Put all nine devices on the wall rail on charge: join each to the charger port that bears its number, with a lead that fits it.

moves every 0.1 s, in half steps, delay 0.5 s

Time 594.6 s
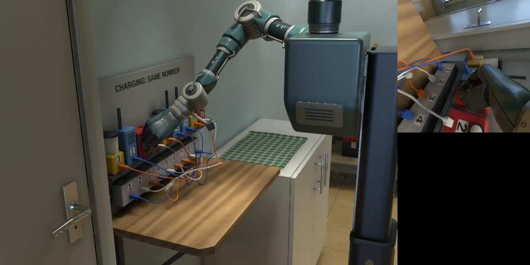C517 R456613570443577531452499412000t514544620i517552623m506544566r490542558l478541553e542517611

Rt501511496i502487495m500499505r500499504l501498504
Rt503525489i505474486m500499503r500499502l501499502
Rt504526488i505474485m500501500r500501500
Rt503518492i504482490m500500497r500501498l500501498
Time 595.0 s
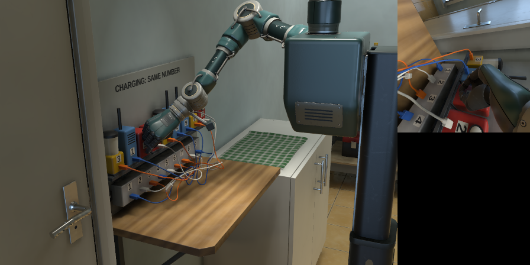C517 R456613569444577531452500412000t514543620i518555624m507544562r489543555l478542550e541517611

Rt503509496i503490496m500500497r500501498
Rt503501499i502498500m500500497r500501498l500501498
Rt502492502i500506503m500501497r500501498l500501498
Rm500501500r500501500l500500501
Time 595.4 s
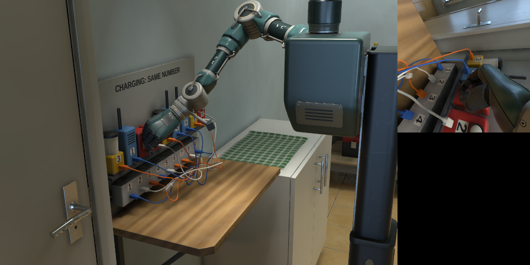C517 R456613570443577531452499412000t514544620i518552623m507544566r489542558l479541553e542517611

Rm500500503r500499502l501499502
Rt501508497i501491496m500499505r500499504l501499504
Rt503522491i504478489
Rt504528487i505474484m500500501r500500501l500500501
